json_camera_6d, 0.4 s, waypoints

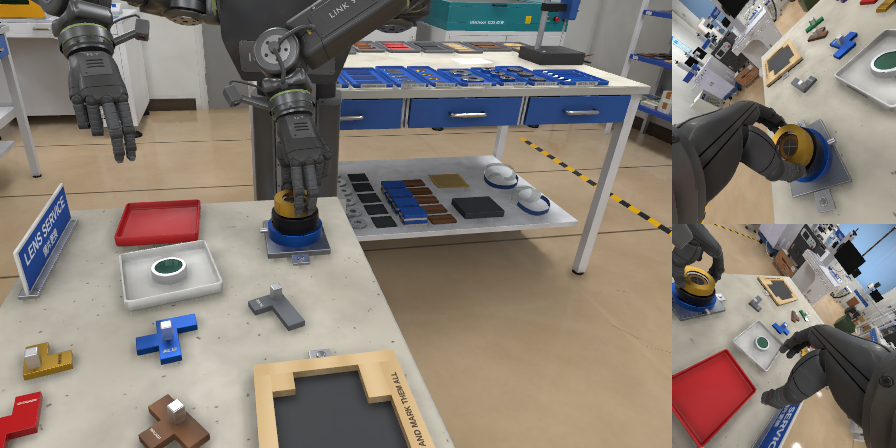R -287 -106 673, -3 88 47, 49 42 -76, 58, tips 13 4 105, 20 74 106, 5 75 105, -8 34 55, -18 33 50. L -58 -36 728, -4 88 47, -39 -45 80, 52, tips 14 -7 104, 19 -72 105, 5 -71 105, -9 -35 47, -18 -35 43. Base. Camera 381, 3 -88 -47
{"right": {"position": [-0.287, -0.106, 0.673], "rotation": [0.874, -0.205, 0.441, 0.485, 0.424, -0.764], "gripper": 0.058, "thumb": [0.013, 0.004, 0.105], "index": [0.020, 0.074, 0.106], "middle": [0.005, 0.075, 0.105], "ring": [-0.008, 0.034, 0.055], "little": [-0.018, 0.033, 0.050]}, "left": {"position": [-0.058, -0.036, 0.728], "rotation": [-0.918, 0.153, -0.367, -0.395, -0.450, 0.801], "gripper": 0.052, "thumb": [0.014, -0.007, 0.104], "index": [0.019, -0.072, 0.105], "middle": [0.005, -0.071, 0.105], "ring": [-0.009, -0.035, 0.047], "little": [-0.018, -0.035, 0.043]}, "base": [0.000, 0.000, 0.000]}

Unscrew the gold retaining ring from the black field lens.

{"right": {"position": [-0.287, -0.106, 0.673], "rotation": [0.874, -0.205, 0.441, 0.486, 0.424, -0.764], "gripper": 0.058, "thumb": [0.013, 0.004, 0.105], "index": [0.020, 0.074, 0.106], "middle": [0.005, 0.075, 0.105], "ring": [-0.008, 0.034, 0.055], "little": [-0.018, 0.033, 0.051]}, "left": {"position": [-0.060, -0.037, 0.727], "rotation": [-0.693, 0.316, -0.648, -0.720, -0.345, 0.602], "gripper": 0.054, "thumb": [0.014, -0.006, 0.104], "index": [0.019, -0.073, 0.105], "middle": [0.005, -0.072, 0.105], "ring": [-0.009, -0.036, 0.047], "little": [-0.018, -0.034, 0.044]}, "base": [0.000, 0.000, 0.000]}
